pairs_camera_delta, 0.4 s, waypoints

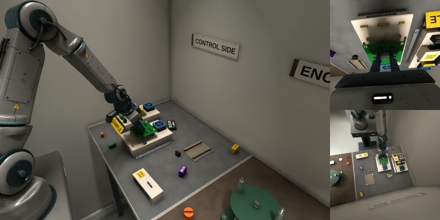R -114 80 950, 37 64 67, -55 -43 72, 25. Camera 670, -2 -85 -53

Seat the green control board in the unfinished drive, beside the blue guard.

position x=-2 y=+9 z=+6 rotation rx=+0.0 ry=-0.1 rz=+0.1 grip=-24
